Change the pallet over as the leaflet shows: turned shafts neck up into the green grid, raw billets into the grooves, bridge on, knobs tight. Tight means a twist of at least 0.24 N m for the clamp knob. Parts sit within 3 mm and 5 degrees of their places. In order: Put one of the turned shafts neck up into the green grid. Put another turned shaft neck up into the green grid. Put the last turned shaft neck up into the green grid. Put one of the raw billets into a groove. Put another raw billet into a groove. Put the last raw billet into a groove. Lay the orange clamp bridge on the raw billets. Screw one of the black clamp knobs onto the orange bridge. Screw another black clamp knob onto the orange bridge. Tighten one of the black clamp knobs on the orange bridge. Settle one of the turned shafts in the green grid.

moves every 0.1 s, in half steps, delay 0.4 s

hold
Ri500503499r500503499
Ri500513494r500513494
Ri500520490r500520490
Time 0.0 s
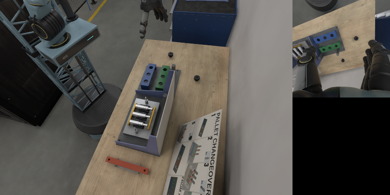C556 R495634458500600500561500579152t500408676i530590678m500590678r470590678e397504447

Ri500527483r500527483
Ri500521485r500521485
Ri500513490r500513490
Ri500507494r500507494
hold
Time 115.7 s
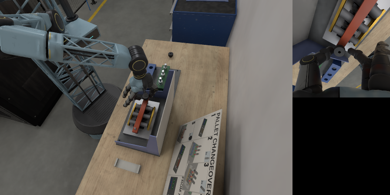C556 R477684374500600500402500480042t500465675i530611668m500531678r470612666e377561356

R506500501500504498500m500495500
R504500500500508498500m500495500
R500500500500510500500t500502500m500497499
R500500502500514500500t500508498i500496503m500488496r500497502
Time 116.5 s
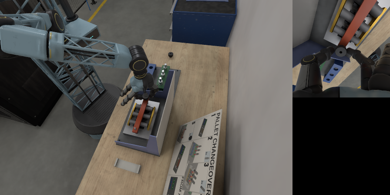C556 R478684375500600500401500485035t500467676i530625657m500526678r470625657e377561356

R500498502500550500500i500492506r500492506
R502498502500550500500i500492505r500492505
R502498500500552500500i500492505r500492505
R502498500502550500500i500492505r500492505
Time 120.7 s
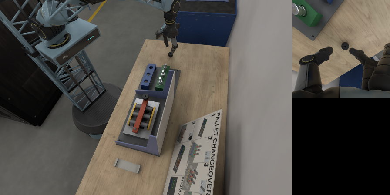C556 R521687474500600498458502591050t500463676i530624657m500536678r470625657e445557414

hold
hold
hold
R500514502
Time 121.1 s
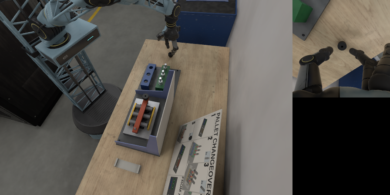C556 R523694478500600499459501591050t500463676i530624657m500536678r470624657e449561417

R500530504
R498542504502502500500
R498544504
R500536500
R500526500
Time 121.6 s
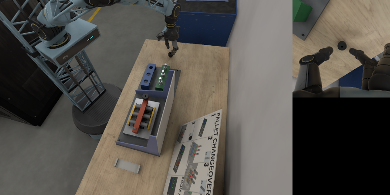C556 R523695478500600499459501591050t500463676i530624657m500536678r470625657e449562417

R500514500
hold
hold
hold
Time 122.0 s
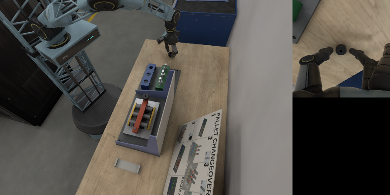C556 R523704479500600500460500592050t500463676i530624657m500536678r470624657e452567417

Rt500504500m500496500
R500500500t500507500m500493500
R500502500t500510500m500490500
Rt500511500m500489500
Rt500506499i500498502m500492498r500498501
Rt500513495i500494505m500480492r500493506
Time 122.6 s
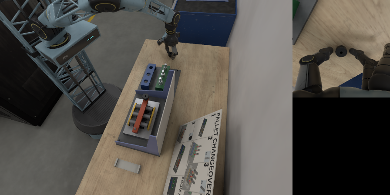C556 R523706479500600500460500592048t500463676i530624657m500535678r470624657e453568417

Rt500521491i500493506m500468485r500493506
Rt500523491i500492506m500466485r500492506
Rt500523491i500492506m500465485r500492506
R500496500i500492506r500492505
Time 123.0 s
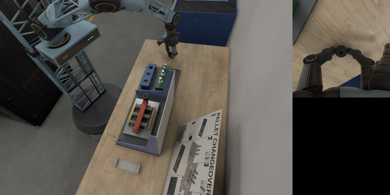C556 R523706479500600500460500592031t500472676i530624657m500527679r470624657e453568418

R498480498i500492505r500492505
R498462496500498500500i500492505r500492505
R493436485500492498500i500492505r500492505
R487418467500486498500i500492505r500492505
